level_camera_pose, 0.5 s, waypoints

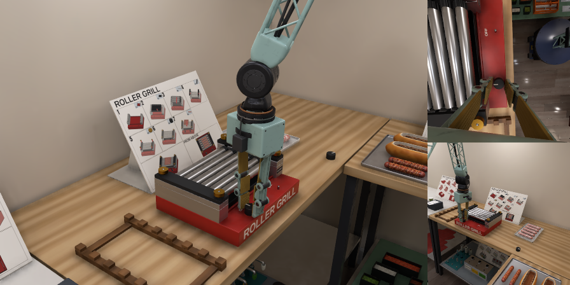R 105 609 941, 0 100 0, 67 0 -74, 38. Base. Camera 688, 1 42 91, 100 -1 0
R526652485500600500567500426038 B500500500

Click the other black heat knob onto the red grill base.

R526646485500600500567500426044
